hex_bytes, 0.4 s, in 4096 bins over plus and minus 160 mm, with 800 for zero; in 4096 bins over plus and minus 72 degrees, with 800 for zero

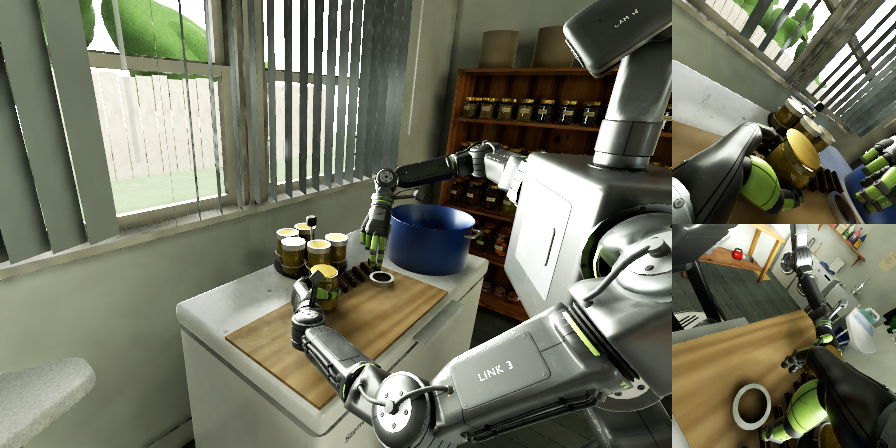R 142 428 934, 0 100 0, -29 0 -96, 84, tips 15 -3 124, 24 96 126, 6 96 125, -10 40 66, -22 39 60. L -10 462 808, 57 21 80, 81 1 -58, 60, tips 16 -9 124, 21 -83 125, 4 -85 125, -12 -85 121, -27 -81 109. Base. Camera 527, 1 34 94, 100 -4 0

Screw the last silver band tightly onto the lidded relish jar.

86D7499528087FE979205800800800800800800800800800800800800800800800803804801800800800885800800800800800800800800800800800800800800800800800800
